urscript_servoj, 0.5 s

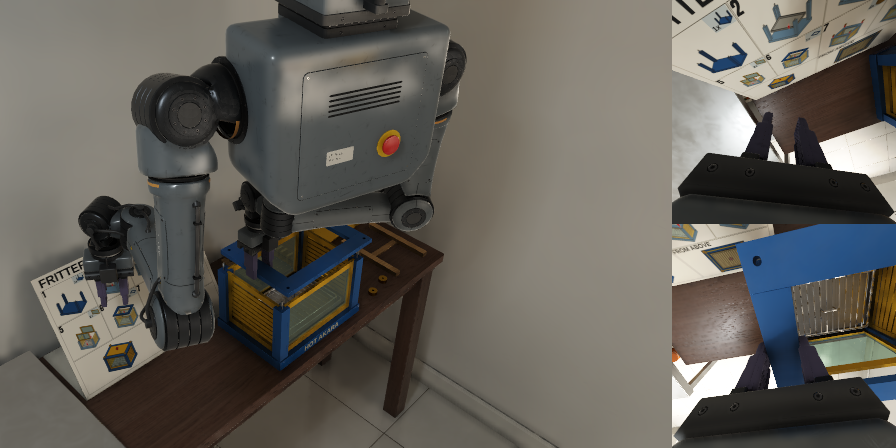R joints 3 11 -66 102 65 -98 167, 262 -17 237, 0 0 -100, 26 -96 0, 40. L joints -17 7 -5 112 52 -97 115, 310 310 249, 0 0 -100, -34 -94 0, 32. Torso joints 775. Base. Camera -782 560 1195, 66 -50 -57, -56 -82 7
servoj([0.0543, 0.1833, -1.1593, 1.7741, 1.1344, -1.7084, 2.9081]) # right
rq_move(145) # right
servoj([-0.2942, 0.1309, -0.0840, 1.9532, 0.9026, -1.6962, 2.0124]) # left
rq_move(167) # left
set_torso([0.775])
set_base([0.000, 0.000, 0.0000])

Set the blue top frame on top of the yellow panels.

servoj([0.0210, 0.1072, -1.1395, 1.6803, 1.1430, -1.6376, 2.8716]) # right
rq_move(172) # right
servoj([-0.2937, 0.1273, -0.0816, 1.9508, 0.9024, -1.6936, 2.0090]) # left
set_torso([0.776])
set_base([0.000, 0.000, -0.0001])
